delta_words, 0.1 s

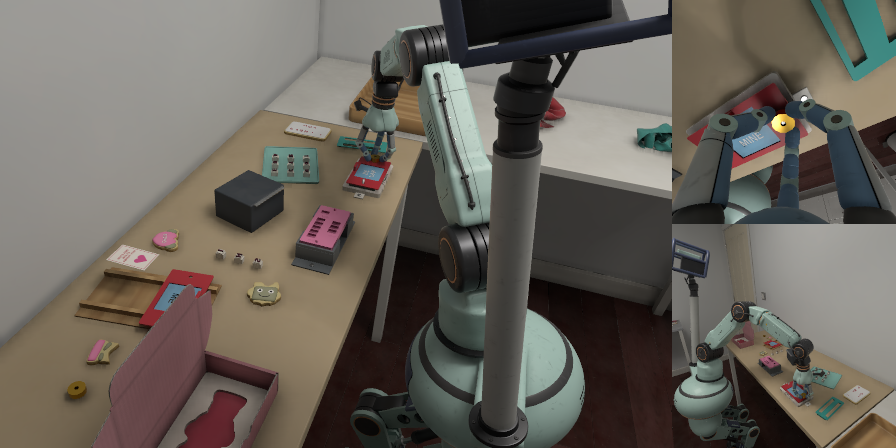R 158 706 1322, -1 100 0, 98 1 19, 22, tips 0 -20 147, 19 0 145, -7 17 144. Base. Camera 1595, 4 58 81, 100 -7 0

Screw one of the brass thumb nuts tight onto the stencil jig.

R right 1 near 2 tipaway 0 open 5t500497499i502503500m495501500 B500500500
